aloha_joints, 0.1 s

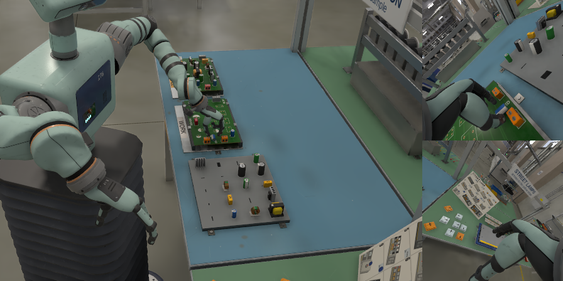R joints 54 131 -42 118 133 -62 32, 365 -434 422, 0 0 -100, 100 0 0, 81, tips 13 -10 103, 18 89 104, 3 90 105. L joints -15 78 -22 128 31 -61 102, 313 395 43, 3 -8 -100, -93 -38 0, 14, tips 13 -21 104, 13 -57 106, 5 -36 62. Torso joints 311. Base. Camera 635 -942 1040, -19 78 -60, 96 27 4
[-0.266, 1.364, -0.384, 2.227, 0.538, -1.057, 1.785, 0.17, 0.013, -0.021, 0.104, 0.013, -0.057, 0.106, 0.005, -0.036, 0.062, 0.940, 2.286, -0.727, 2.060, 2.314, -1.083, 0.565, 1.00, 0.013, -0.010, 0.103, 0.018, 0.089, 0.104, 0.003, 0.090, 0.105, 0.311, 0.000, 0.000, 0.000]

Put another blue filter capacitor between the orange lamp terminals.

[-0.256, 1.337, -0.402, 2.205, 0.519, -1.051, 1.772, 0.17, 0.013, -0.021, 0.104, 0.013, -0.058, 0.106, 0.005, -0.036, 0.062, 0.940, 2.286, -0.727, 2.060, 2.314, -1.083, 0.565, 1.00, 0.013, -0.010, 0.103, 0.018, 0.089, 0.104, 0.003, 0.090, 0.105, 0.311, 0.000, 0.000, 0.000]
